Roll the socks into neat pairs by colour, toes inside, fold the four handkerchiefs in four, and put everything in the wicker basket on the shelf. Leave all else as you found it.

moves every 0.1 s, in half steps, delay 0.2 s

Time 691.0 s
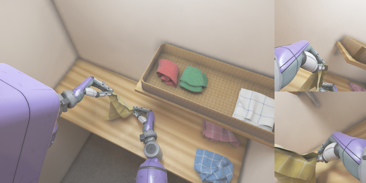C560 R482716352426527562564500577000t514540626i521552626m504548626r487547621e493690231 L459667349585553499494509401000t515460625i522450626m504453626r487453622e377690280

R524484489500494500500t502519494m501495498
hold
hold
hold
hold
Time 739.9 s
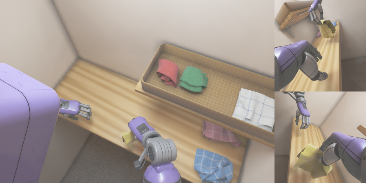C560 R484693317490598518448479583000t516545621i521558624m504557623r488555622e502687227 L420712341528596500404528499047t515484624i521423626m504422626r487422622e343675284

R578444475516532507500
R578442475517532506500e503498464
R578444475517530506500e499500470
R574444477517530506500
R576438476514532504500
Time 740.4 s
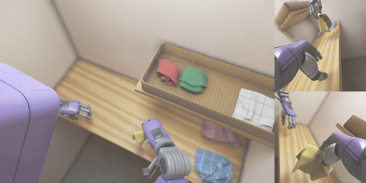C560 R497682313490595530466468589000t516545621i521558624m504557623r488555622e504687220 L420712341528596500404528499047t515484624i521423626m504422626r487422622e343675284

R574430477508532502500
R572428478504532500500
R572428478506530499500e532484516
R571426476506530499500e533482518
R566428479507530501500e538480522
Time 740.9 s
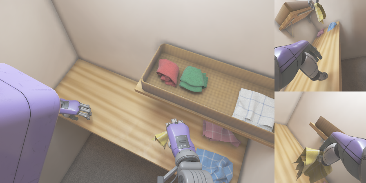C560 R517666308497591542492458591000t516545621i521558624m504557623r488555622e508685217 L420712341528596500404528499047t515484624i521423626m504422626r487422622e343675284

R549428486504524500500e547472531
R529432498500516500500
R516430505500512500500
R513432507500512500500
R514432504500512500500
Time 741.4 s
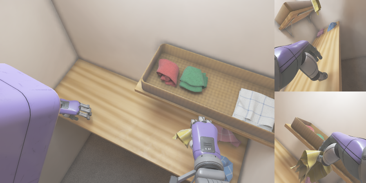C560 R531647304506589545512454588000t516545621i521558624m504557623r488555622e519679224 L420712341528596500404528499047t515484624i521423626m504422626r487422622e343675284

R514432504500512500500
R514446508500512500500e547448526
R512460514498514501500e543448508
R513470515498516501500e544446496
R512470514498518501500e539446496
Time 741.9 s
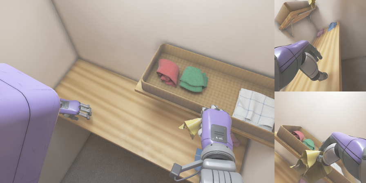C560 R535630306512589544522455586000t516545621i521558624m504557623r488555622e534664234 L420712341527596500404527499047t515484624i521423626m504422626r487422622e343675284

R512474516497516499500e532452507
R513472515497516499500e528450509
R521484513495512503500e524456498
R530494508493508504500e517468493
R534500508493506504500e511480499
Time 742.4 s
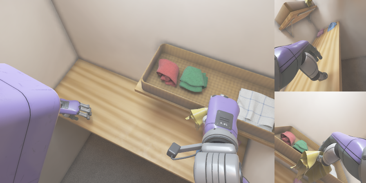C560 R538624309517590539534457584000t516545621i521558624m504557623r488555622e542653234 L420712341528596500404528499047t515484624i521423626m504422626r487422622e343675284

R535504513491506505500
R528510525491504505500
R524514539490502503500
R520520548489500504500
R521520550489500504500
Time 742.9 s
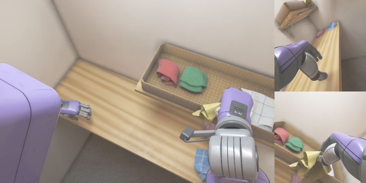C560 R546624313515594531541466585000t516545621i521558624m504557623r488555622e544647237 L420712341528596500404528499047t515484624i521423626m504422626r487422622e343675284

R520526548490500506500
R520530548490500506500
R520536548488500507500
R519536547487500505500
R516538541489500504500
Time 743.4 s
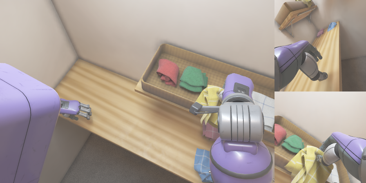C560 R552631326510597521542477588000t516545621i521558624m504557623r488555622e543645246 L420712341527596500404527499047t515484624i521423626m504422626r487422622e343675284

R515536535490500506500
R516538532490500506500
R513536532489500504500
R507524521
R502508508
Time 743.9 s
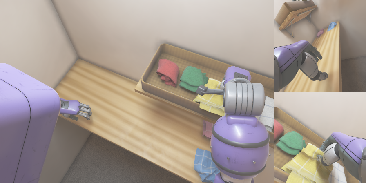C560 R555639334505599511543488590000t516545621i521558624m504557623r488555622e541644251 L420712341528596500404528499047t515484624i521423626m504422626r487422622e343675284

L500500500
hold
hold
hold
hold
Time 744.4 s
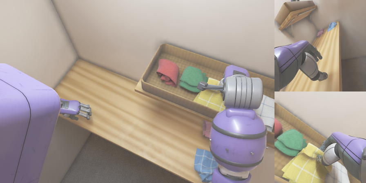C560 R556643337505600508543491590000t516545621i521558624m504557623r488555622e540644253 L420712341528596500404528499047t515484624i521423626m504422626r487422622e343675284

R506508510497500502500
R509516520493500504500
R511522528491500505500
R511522528491500505500
R511520524491500505500
R510516522492500502500
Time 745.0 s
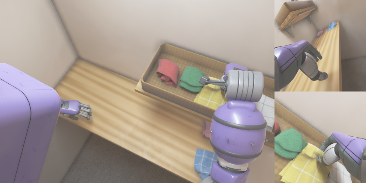C560 R558646341501600502543497590000t516545621i521558624m504557623r488555622e538642258 L420712341528596500404528499047t515484624i521423626m504422626r487422622e343675284

R509516520492500502500
R508514518493500504500
R504510511495500503500
hold
hold
